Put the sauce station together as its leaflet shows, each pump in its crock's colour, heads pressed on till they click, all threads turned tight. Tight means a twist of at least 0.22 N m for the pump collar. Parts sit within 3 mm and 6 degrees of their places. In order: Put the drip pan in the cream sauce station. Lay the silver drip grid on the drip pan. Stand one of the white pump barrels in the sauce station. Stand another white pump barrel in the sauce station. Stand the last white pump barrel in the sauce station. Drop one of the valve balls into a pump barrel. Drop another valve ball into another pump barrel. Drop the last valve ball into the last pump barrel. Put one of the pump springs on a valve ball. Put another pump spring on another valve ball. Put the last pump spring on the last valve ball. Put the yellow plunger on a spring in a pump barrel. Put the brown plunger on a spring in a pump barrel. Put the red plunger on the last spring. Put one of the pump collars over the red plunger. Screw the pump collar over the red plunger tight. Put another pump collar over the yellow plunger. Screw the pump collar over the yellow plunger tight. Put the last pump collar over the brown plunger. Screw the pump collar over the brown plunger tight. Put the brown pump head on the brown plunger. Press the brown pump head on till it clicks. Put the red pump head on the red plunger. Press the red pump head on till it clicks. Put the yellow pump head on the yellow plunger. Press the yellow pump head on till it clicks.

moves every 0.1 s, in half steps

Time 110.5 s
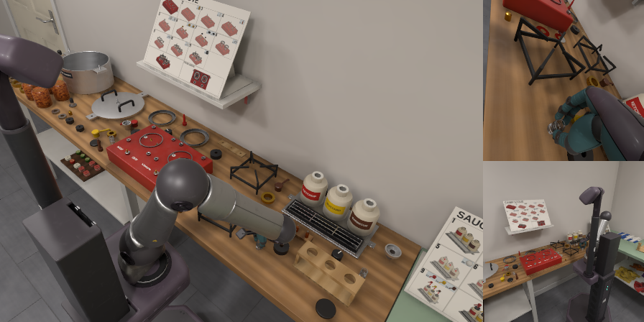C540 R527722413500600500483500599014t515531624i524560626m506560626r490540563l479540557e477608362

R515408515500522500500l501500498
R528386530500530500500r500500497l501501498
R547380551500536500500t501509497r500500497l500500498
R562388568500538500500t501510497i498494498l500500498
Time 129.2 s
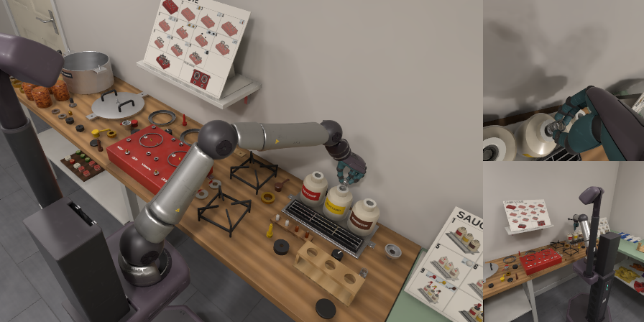C540 R600687453500600500600500509014t515531624i524559626m506560625r490543556l478542551e491621414

R496504500500500498500
R496506498
R496508498
R498508498
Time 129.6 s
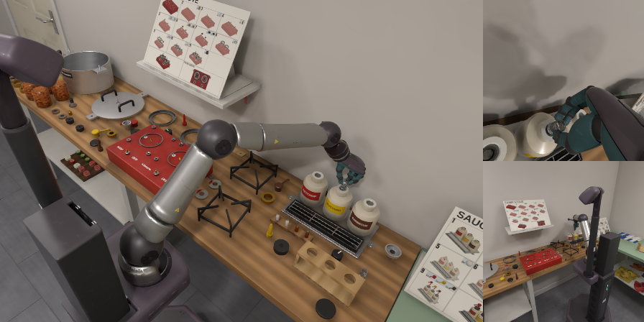C540 R599688453501600500600499509014t515531624i524559626m506560625r490543556l478542551e491621414

R498508500
R498508500
R498508500
R498510498
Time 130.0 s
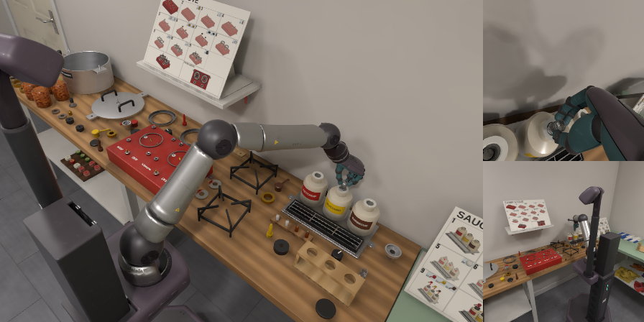C540 R599690453501600500600499509014t515531624i524559626m506560625r490543556l478542551e491621414

R498510498
R498512498
R498514498
R498514498
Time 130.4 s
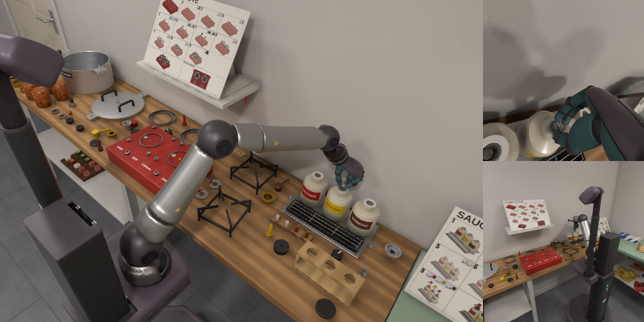C540 R599691453501600500600499509014t515531624i524559626m506560625r490543556l478542551e491621415

R498516500
R498512500
hold
hold
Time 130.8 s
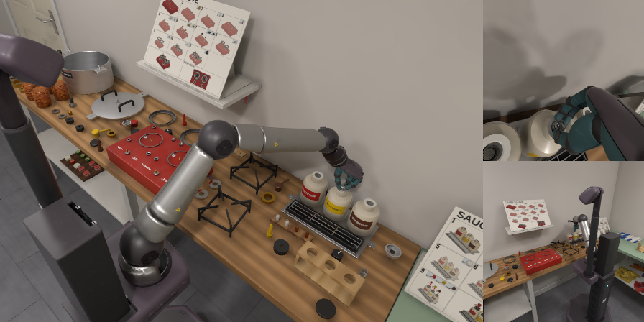C540 R599694453501600500600499509014t515531624i524559626m506560625r490543556l478542551e492622415

hold
hold
Rt501506498i499496498m500497499
Rt499500500i500499500m500499500
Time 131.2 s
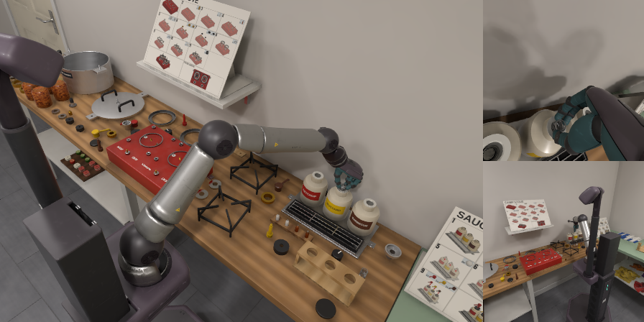C540 R599694453501600500600499509014t515531624i524559626m506560625r490543556l478542551e492622415

Rt500498500i500502500m500502500
Rt500496500i500504500m500505500
Rt500493500i500511500m500510500r500499502l500499501
Rm500508500r500500504l501498505
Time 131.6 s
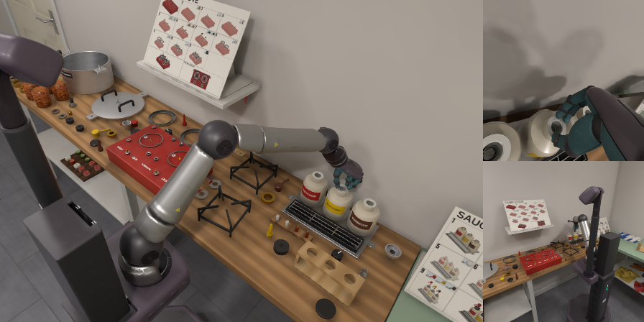C540 R599694453501600500600499509027t515525625i524566626m506567625r490542557l478541551e492622415

Rt500498500i499506500r500499504l500499504
Rm500501500r500497504l501498504
R498496496t500500499i499500500m500501500r500498504l500499504
R501486492t500499500r500499504l501499504
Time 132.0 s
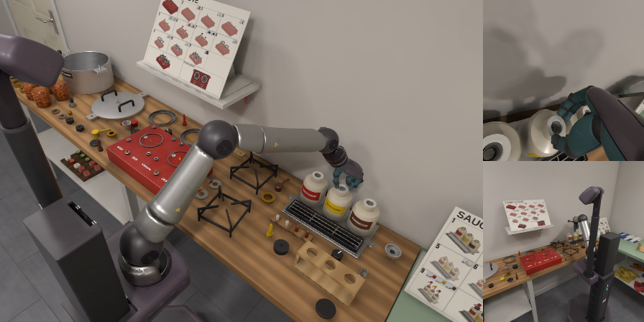C540 R599694453501600500600499509031t515524624i523570626m506570625r490540563l478539557e492622415

R501476478t500499500r500501503l500501503
R506472446500502500500r500500502l501500502
R508478410r500500502
R512488377500504500500
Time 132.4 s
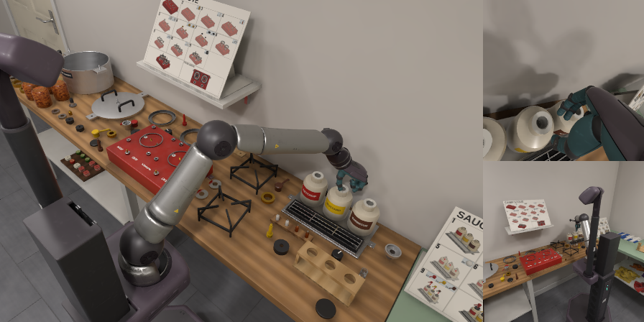C540 R600690445501600500600499508032t515523624i523570626m506570625r490540566l479539559e491620412

R515498359500504500500
R516510351500506500500
R516518351500506500500
R514526351500506500500
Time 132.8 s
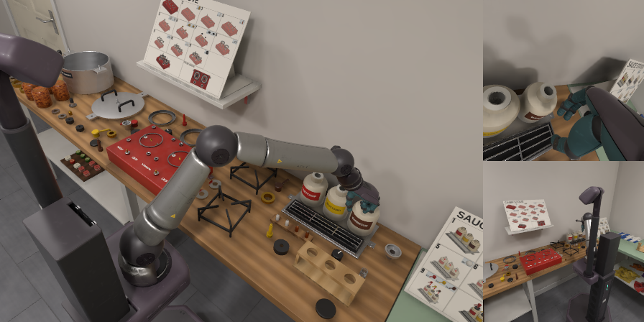C540 R603691425501600500600499506032t515523624i523570626m506570625r490541566l479539560e492616402

R514534351500506500500
R514546355
R513560361500504500500
R512578377500504500500
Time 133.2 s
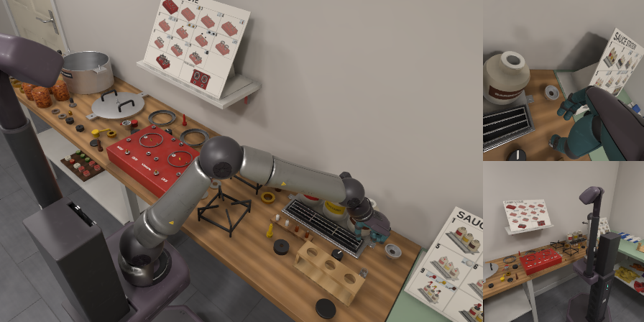C540 R606700399500600500600500503032t515523624i523570626m506570625r490541566l479539560e495617392

R509590392500506500500
R507590424
R503582452500504500500
R499554478
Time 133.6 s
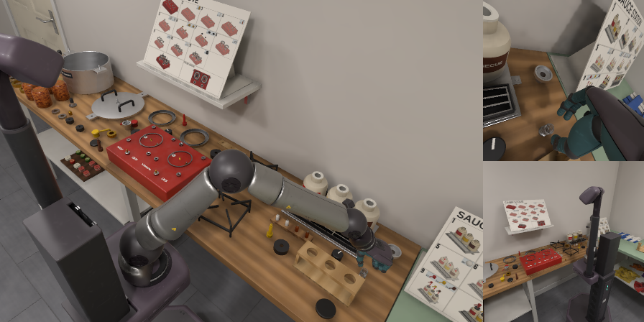C540 R608713387500600500600500500032t515523624i523570626m506570625r490541566l479539560e501621385

hold
hold
hold
R498500500
hold
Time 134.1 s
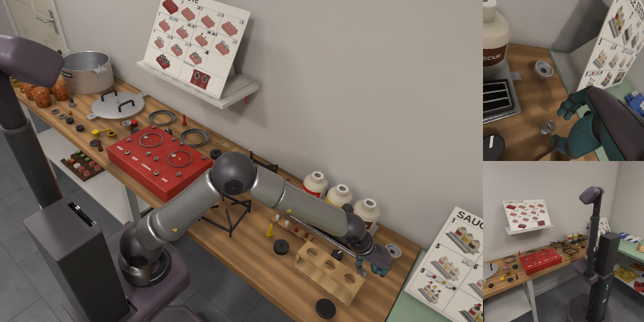C540 R607716387500600500600500500032t515523624i523570626m506570625r490541566l479539560e502622385

R498500500
R498506504
R499516508
R499526510
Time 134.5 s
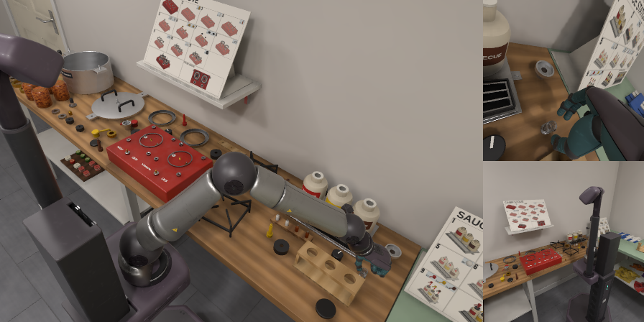C540 R608716387500600500600500500032t515523624i523570626m506570625r490541566l479539560e502622385

R499532508
R498528504
R498522502t500505500i500493500m500495500
R498512500500500500500
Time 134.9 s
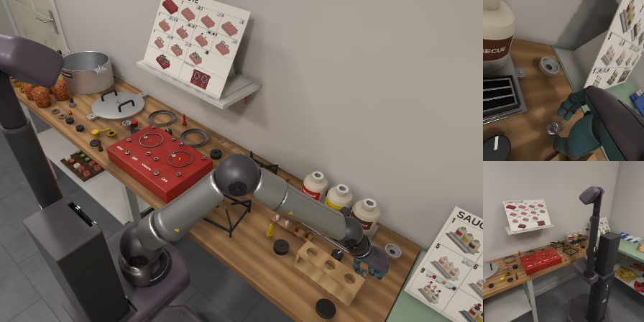C540 R608722388500600500600500500031t515524624i523569626m506569625r490541566l479539560e504624386

Rt500505500i500493500m500495500
Rt500505500i500493499m500494500
Rt500504500i500493500m500495500
Rt500504500i500494500m500494500
